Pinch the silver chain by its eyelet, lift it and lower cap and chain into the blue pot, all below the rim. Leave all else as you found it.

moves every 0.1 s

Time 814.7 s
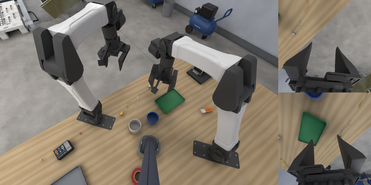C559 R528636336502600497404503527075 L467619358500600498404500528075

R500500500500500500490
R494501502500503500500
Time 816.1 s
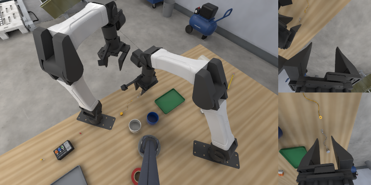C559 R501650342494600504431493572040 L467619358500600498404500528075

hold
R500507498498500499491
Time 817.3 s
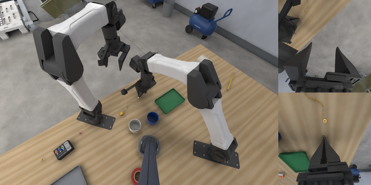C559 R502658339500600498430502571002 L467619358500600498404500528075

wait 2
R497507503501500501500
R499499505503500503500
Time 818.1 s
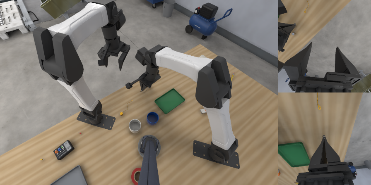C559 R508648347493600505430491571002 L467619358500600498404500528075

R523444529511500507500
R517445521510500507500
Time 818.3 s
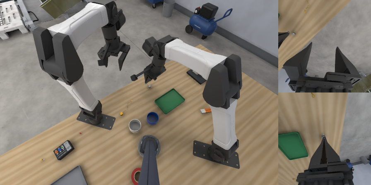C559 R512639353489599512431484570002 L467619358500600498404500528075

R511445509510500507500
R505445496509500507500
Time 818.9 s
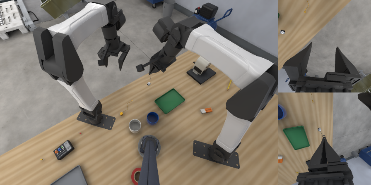C559 R515614343479595522433469567002 L467619358500600498404500528075

R503491442493499498500
R503496438492500497500
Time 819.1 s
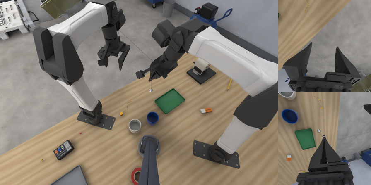C559 R515614332481597517432474568002 L467619358500600498404500528075

R504498438493500497500
R504499442494500497500
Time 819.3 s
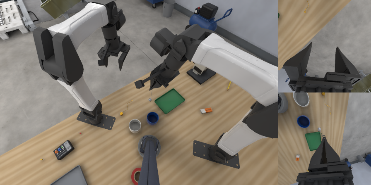C559 R515613321482598513431479569002 L467619358500600498404500528075

R505499450495500498500
R505498459496501498500
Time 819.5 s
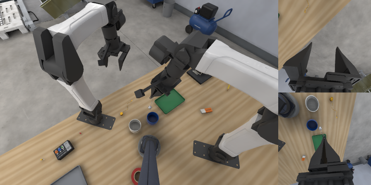C559 R516613312483598510431482570002 L467619358500600498404500528075

R505499468497501499500
R504500477
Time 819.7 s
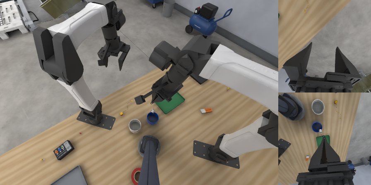C559 R517613307484598508431483570002 L467619358500600498404500528075

R503500486499500499500
hold
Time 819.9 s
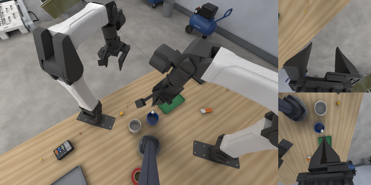C559 R517614305485599507431484570002 L467619358500600498404500528075

hold
hold
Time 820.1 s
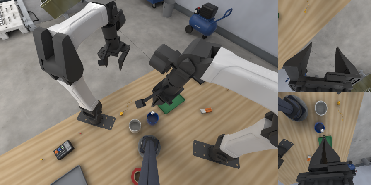C559 R517614305485599507431484570002 L467619358500600498404500528075

hold
hold
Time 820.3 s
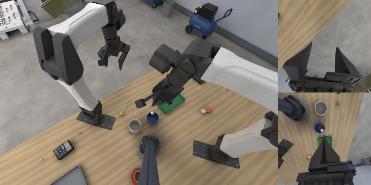C559 R517614305485599507431484570002 L467619358500600498404500528075

hold
hold
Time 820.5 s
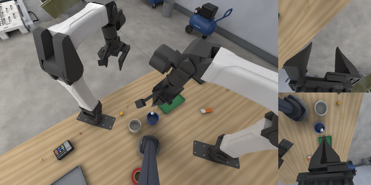C559 R517614305485599507431484570002 L467619358500600498404500528075

hold
R501501498
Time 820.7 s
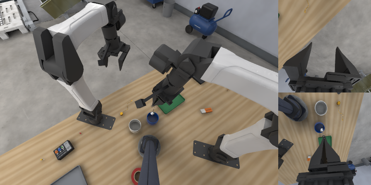C559 R517614304485599507431484570002 L467619358500600498404500528075

R502505499
R502514499499500498500
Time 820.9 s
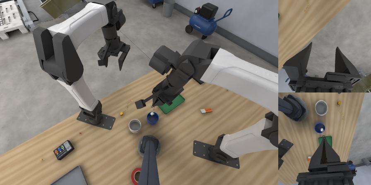C559 R517615304485599507431485570002 L467619358500600498404500528075

R502523499498500497500
R502532500498501496500
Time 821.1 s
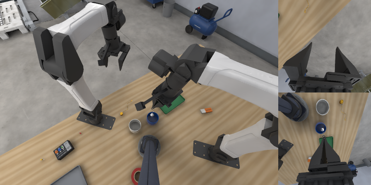C559 R518620304487599506430487571002 L467619358500600498404500528075

R502540500498500495500
R502545501497500494500
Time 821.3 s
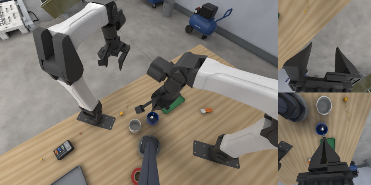C559 R518627304490599504430490571002 L467619358500600498404500528075

R502549500496500493500
R502550500496501493500
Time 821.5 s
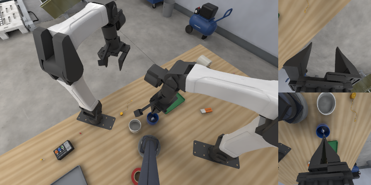C559 R518636304494600502430495571002 L467619358500600498404500528075

R503547500497501493500
R503542500497500494500
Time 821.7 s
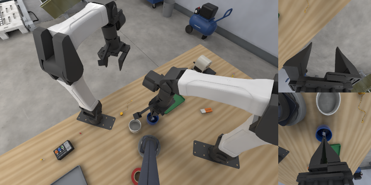C559 R518644304498600500430499572002 L467619358500600498404500528075

R503536499497500495500
R502526499498500496500
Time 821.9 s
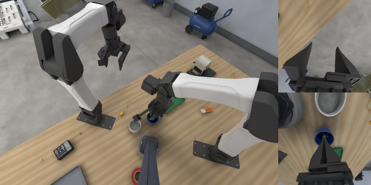C559 R518650304501600499430501571002 L467619358500600498404500528075

R502518499
hold
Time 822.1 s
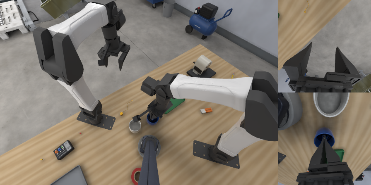C559 R518652304501600498430502571002 L467619358500600498404500528075

R502507499
hold
hold
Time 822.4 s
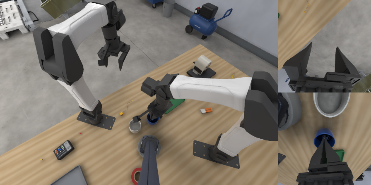C559 R518653304501600498430502571002 L467619358500600498404500528075

R502504499499500498514
hold
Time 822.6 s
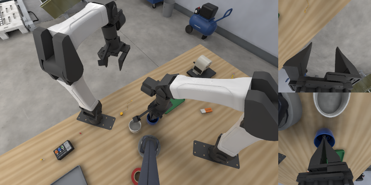C559 R518653304502600498430502571013 L467619358500600498404500528075

hold
hold
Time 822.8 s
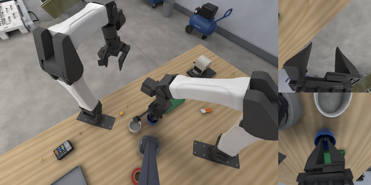C559 R519653304502600498430503571016 L467619358500600498404500528075

R500501500
R500496501
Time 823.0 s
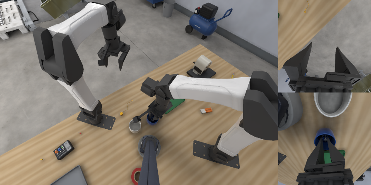C559 R519653304502600498430503571016 L467619358500600498404500528075

R500489501
R499475501
